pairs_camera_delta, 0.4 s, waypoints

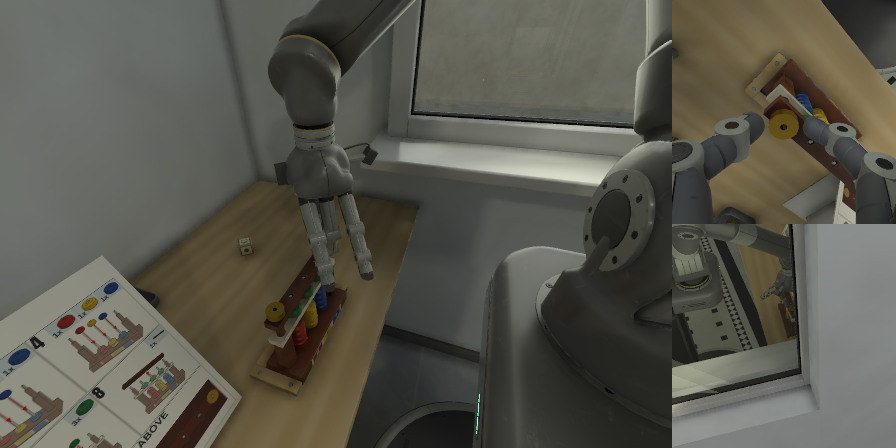R -23 22 546, 5 81 58, 33 54 -77, 35, tips 0 -30 176, 30 125 157, 0 28 178, -30 124 157. Base. Camera 511, -5 -81 -59

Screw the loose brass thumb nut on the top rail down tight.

position x=+0 y=+0 z=+0 rotation rx=+0.1 ry=+0.4 rz=+0.2 grip=-8 thumb thumb_x=+0 thumb_y=+4 thumb_z=+0 index index_x=+0 index_y=+0 index_z=+0 middle middle_x=+0 middle_y=-3 middle_z=+0 ring ring_x=+0 ring_y=+0 ring_z=+0 | base forward=+0 left=+0 turn_left=+0.0
